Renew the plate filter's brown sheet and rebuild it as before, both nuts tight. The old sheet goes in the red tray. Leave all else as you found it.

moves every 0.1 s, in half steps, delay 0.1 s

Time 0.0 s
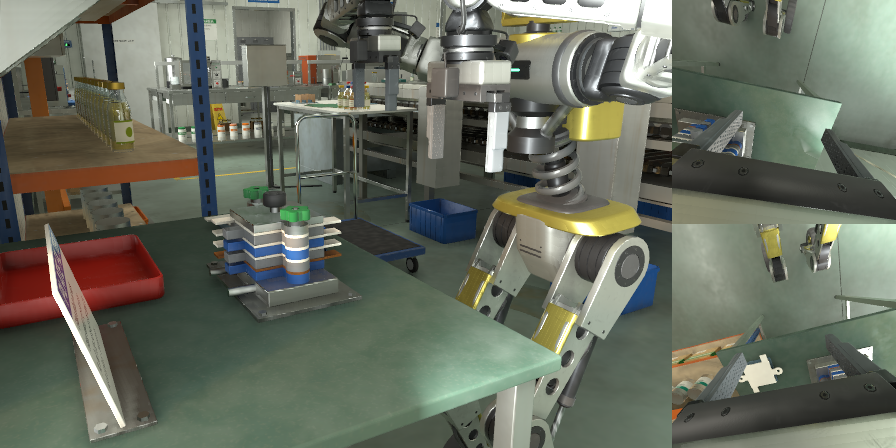C515 R518520530501600500544500410110e500477599 L541531440500600500544500410110e605488408

hold
B505500501
B517500504
B532500508
B545501512
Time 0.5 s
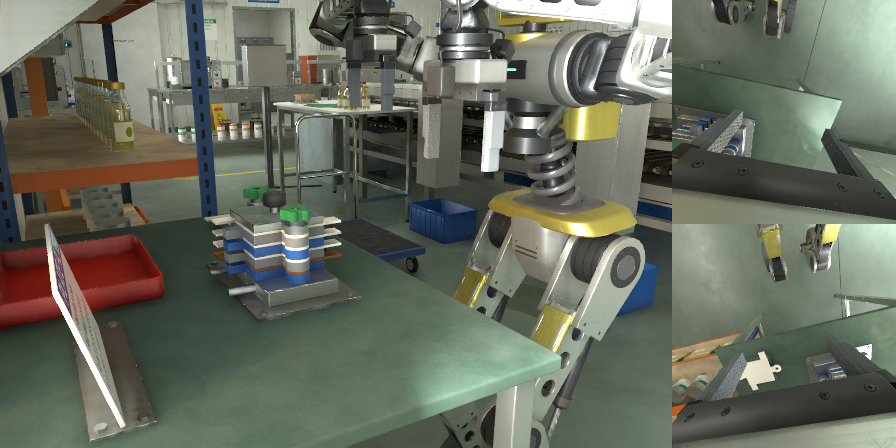C515 R514520528500600500545500411110e497477597 L538531438500600500545500411110e603488407

B553501514
B554501514
B549500513
B539500510
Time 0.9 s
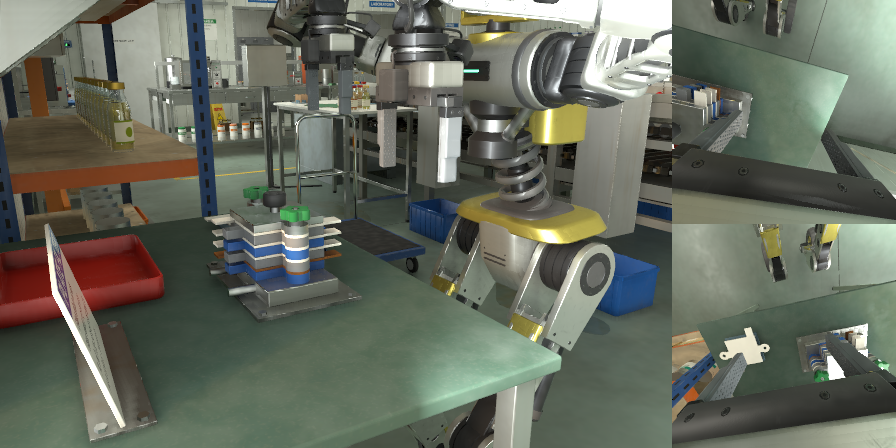C515 R493520513501600500548500413110e475477583 L521532424500600500549500413110e588488397

B524500506
B508500502
hold
hold
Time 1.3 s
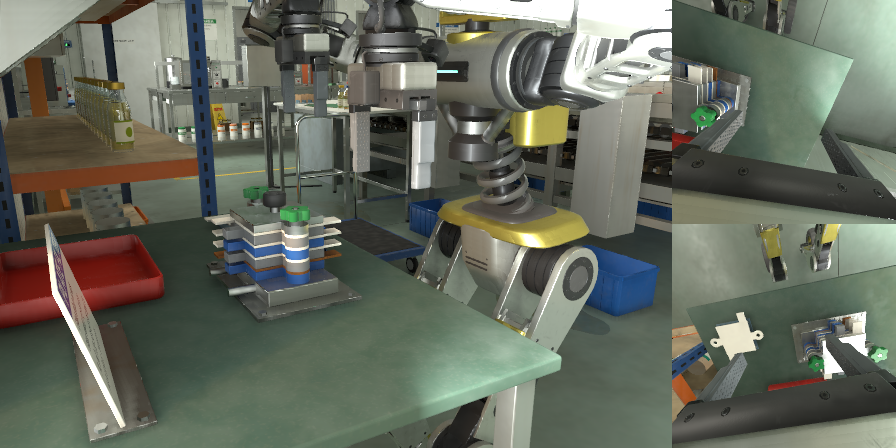C515 R486520507501600500550500413110e463477575 L515532419500600500550500413110e581488391

hold
hold
hold
R500500500500504500500 L500500500500504500500
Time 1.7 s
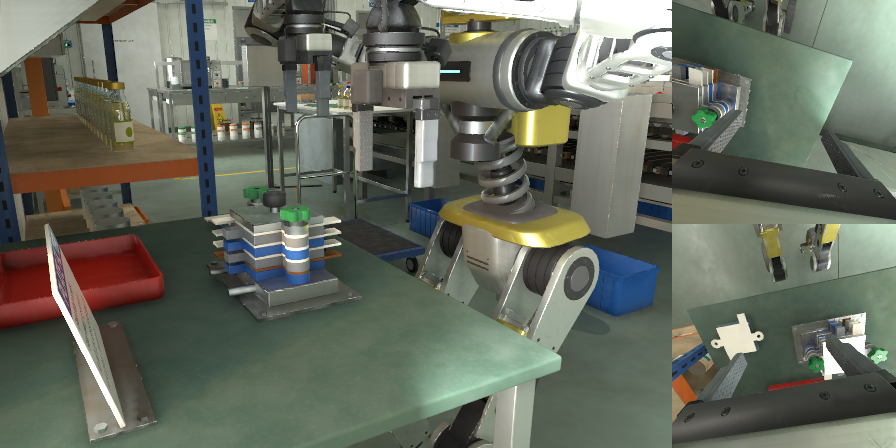C515 R486520508501600500550500413110e464477575 L515532420500600500550500413110e581488392

R497502495500520500500 L495500503500520500500
R491504492500542500493 L491500506500542500492
R484508487500572500500 L484500511500572500500
R481510482500596500489e505484493 L477500516500596500489
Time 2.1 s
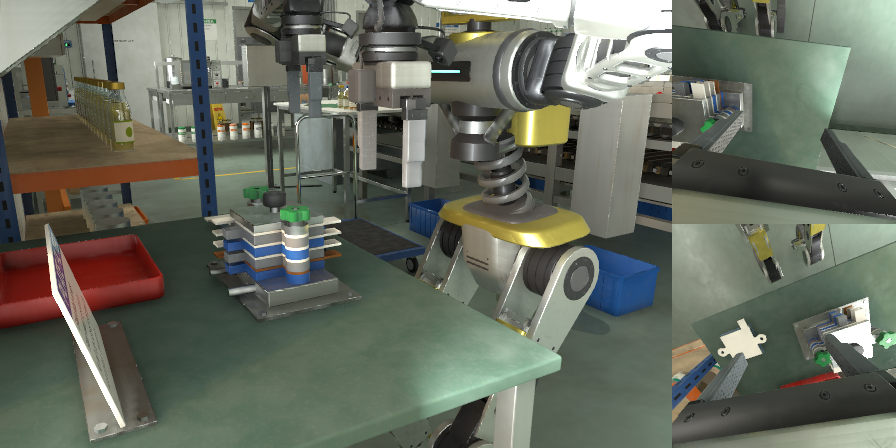C515 R485521506500600500528500404103e464476575 L514531420500600500528500404102e580488392

R479510480500604500500e506480491 L474502517500606500500
R479510480500606500495e504484489 L477500516500608500495
R479512480500608500500e504484489 L477500516500608500500
R479512480500608500494e506482489 L474500517500608500494
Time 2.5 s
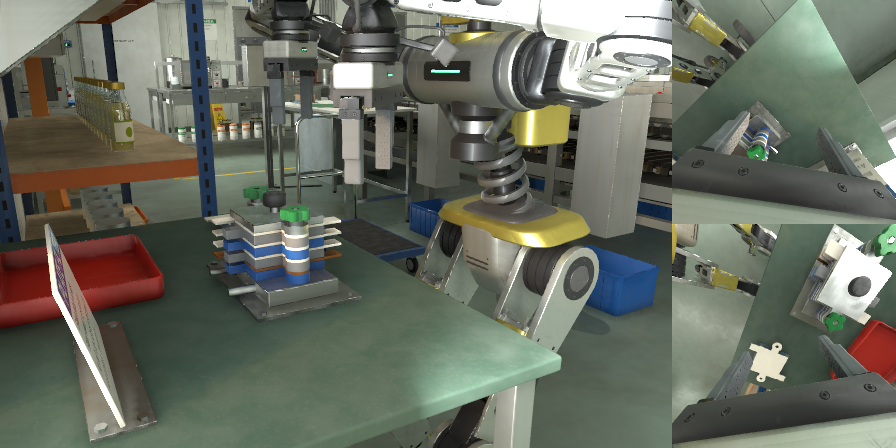C515 R480523501501600500442501419092e465472572 L508532425500600500441500419092e571489393

R479510480500608500500 L474500517500608500500
R479510480500608500495 L475500515500608502495e474500507
R479510480500608502500 L475500515500608502500e476498508
R481510482500608502495 L477500516500608500495
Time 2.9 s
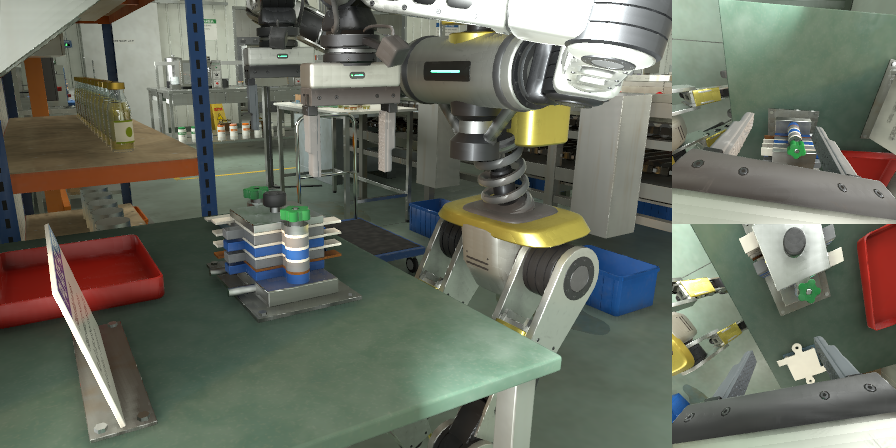C515 R476525497501600500402501478081e466469569 L503531428500600500402500478081e566489394

R479510480498608500500 L476500518500608500500
R479510480498608500495e508482481 L476502518500608500495
R479510480500608500500e510480478 L475500515500608500500
R479510480500606500494e509482477 L477500516500608500494
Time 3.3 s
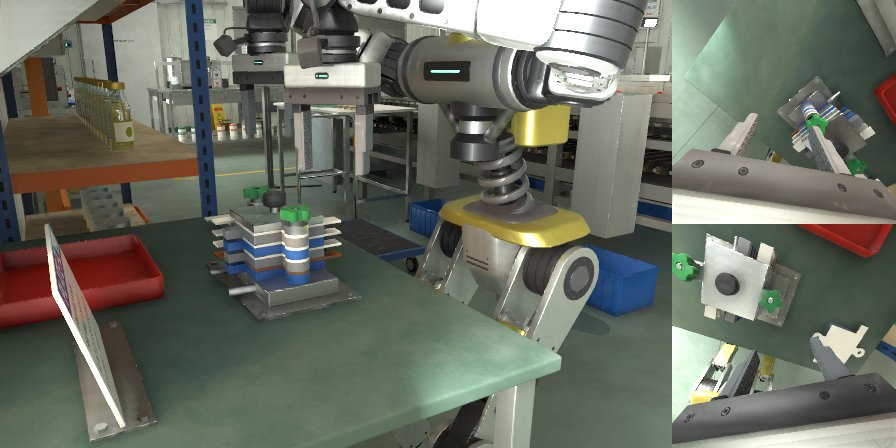C515 R471528493500600500418500558071e467466565 L497532432500600500418500557071e560491396

R479512480500606500500e509484477 L475500515500608502500
R479510480500608502495 L475500515500608502495
R482512478500608500500 L476502518500608500500e473506513
R483518474500604500500 L473508523500604500500e470502517
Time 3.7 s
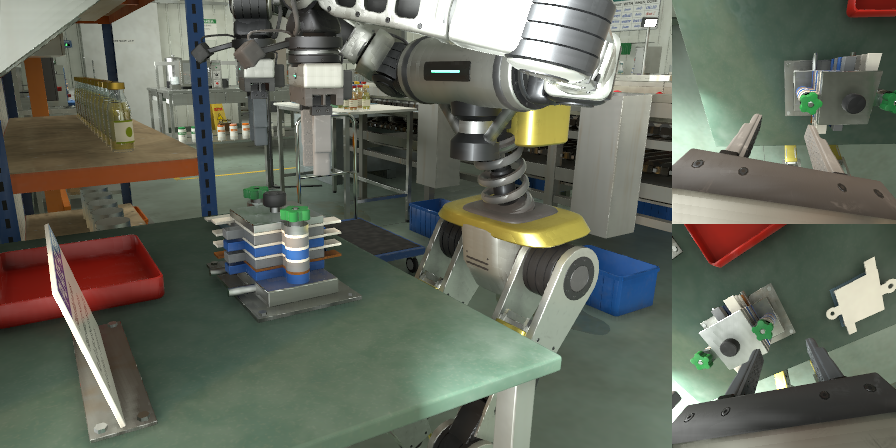C515 R466531488500600500497500600060e470461558 L491532436500600500497500600060e552492400

R495536464500584500500 L469528535500582500500
R506552456500558500500 L470548541500558500500
R511562465500530500500 L479560533500530500500
R508564481500508500497 L488562518500508502497
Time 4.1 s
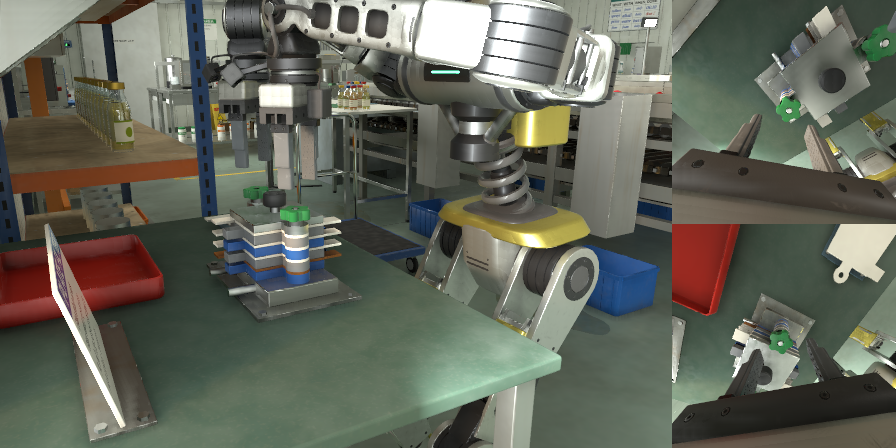C515 R466539480500600500541500591060e471462550 L486539443500600500542500591060e546495403

R505556493 L496554509
R502542498 L500542502
R500522500 L500524498
hold
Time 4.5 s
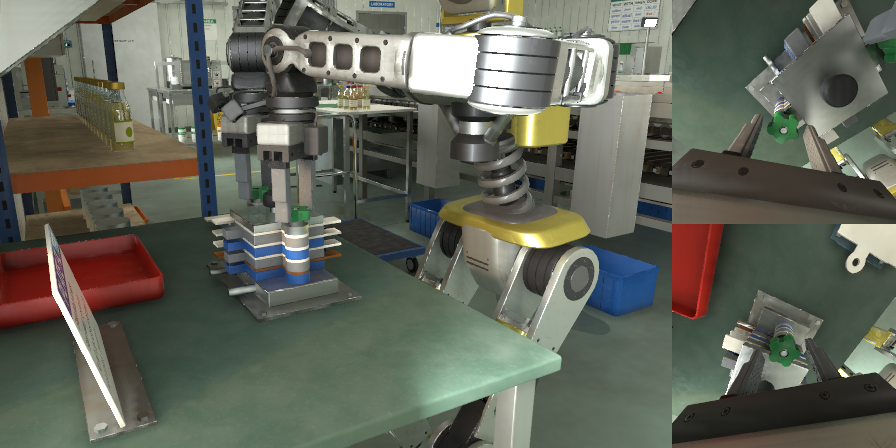C515 R467551479500600500542500591057e469467545 L485550444500600500542500591057e544501404

R500500500
hold
L500500500
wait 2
R500500502500500500471 L502500500500500498471
R500500502500494502500 L502500500500494498500
R500500500500456502500e499498504 L500500502500456500500e500494500
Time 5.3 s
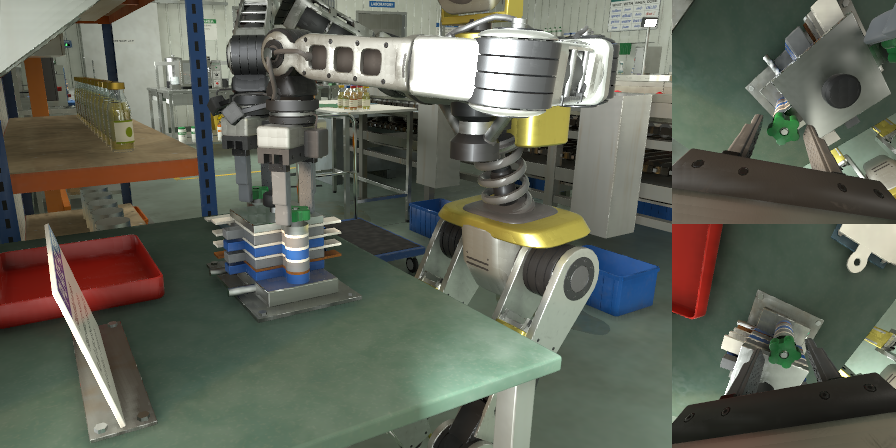C515 R467551479500600500542500591056e468467545 L485550444500600500542500591057e544501404

R500500500500414500500 L500502502500414500500
R500500500500396500500 L500502500500396500500
R500500500500392500500 L500502500500392500500
R500500500500392500500e491516506 L498502500500392500500e500496500
